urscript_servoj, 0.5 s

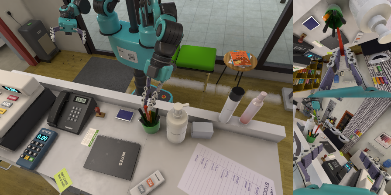R joints 2 0 149 85 52 70, 463 7 322, 65 76 -7, 72 -58 39, 116. L joints 41 18 117 26 68 132, 548 491 240, 55 -6 -84, 4 100 -4, 14. Torso joints 341. Camera 819 722 743, -46 -39 -79, -54 84 -10
servoj([0.0353, -0.0061, 2.5995, 1.4803, 0.9029, 1.2289]) # right
rq_move(0) # right
servoj([0.7161, 0.3091, 2.0458, 0.4501, 1.1866, 2.3048]) # left
rq_move(225) # left
set_torso([0.341])

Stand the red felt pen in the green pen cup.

servoj([0.7168, 0.4428, 2.2880, 0.4514, 1.1861, 2.3040]) # left
rq_move(238) # left
